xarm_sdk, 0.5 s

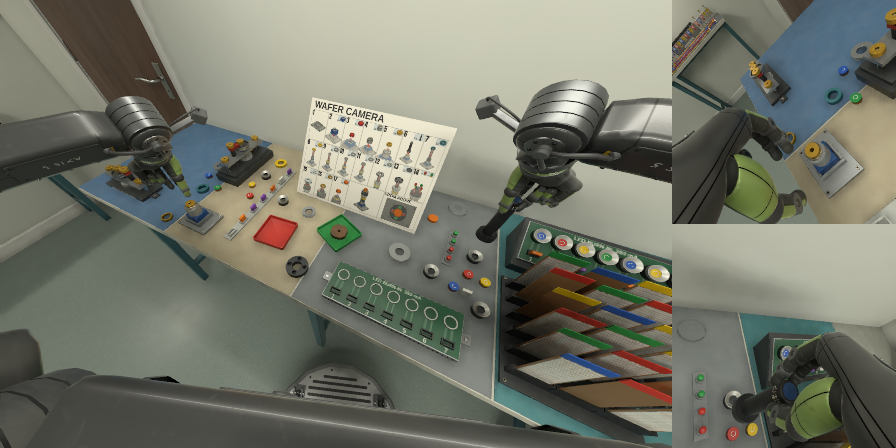R 442 -305 228, 0 -1 -100, 49 -87 1, 16, tips 15 31 124, 24 62 125, 6 63 125, -10 42 56, -22 42 51. L 482 438 174, 0 0 -100, -51 -86 0, 41, tips 15 -19 124, 24 -74 125, 6 -75 125, -10 -40 66, -22 -39 60. Base. Head 6 50. Camera 99 8 546, 63 6 -77, 10 -99 0
right.set_servo_cartesian([442.5, -304.7, 227.8, 179.4, 0.2, 29.3])
right.set_gripper_position(141)
right.move_thumb(15.1, 31.5, 124.0)
right.move_index(24.3, 62.1, 124.9)
right.move_middle(5.5, 62.7, 124.9)
right.move_ring(-10.4, 42.1, 56.2)
right.move_little(-21.9, 41.6, 50.6)
left.set_servo_cartesian([481.6, 437.8, 174.4, -179.9, 0.4, -30.5])
left.set_gripper_position(361)
left.move_thumb(15.3, -18.8, 124.4)
left.move_index(23.7, -74.4, 125.0)
left.move_middle(6.2, -74.9, 125.2)
left.move_ring(-9.8, -40.0, 65.7)
left.move_little(-21.6, -38.9, 59.5)
base.move(0.0, 0.0, 0.0)
head.move(5.8, 50.4)

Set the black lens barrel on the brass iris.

right.set_servo_cartesian([431.0, -276.2, 176.6, 180.0, 0.4, 30.6])
right.set_gripper_position(9)
right.move_thumb(17.0, 47.8, 118.7)
right.move_index(22.7, 53.5, 122.2)
right.move_middle(5.4, 54.0, 121.3)
right.move_ring(-10.6, 42.3, 56.0)
right.move_little(-21.5, 41.6, 50.5)
left.set_servo_cartesian([481.9, 437.8, 174.4, -179.9, 0.3, -30.5])
left.set_gripper_position(359)
left.move_thumb(15.2, -19.1, 124.4)
left.move_index(23.8, -74.9, 124.5)
left.move_middle(6.0, -75.6, 125.8)
left.move_ring(-9.8, -40.0, 65.8)
left.move_little(-21.2, -39.6, 58.9)
base.move(-0.1, -0.1, 0.0)
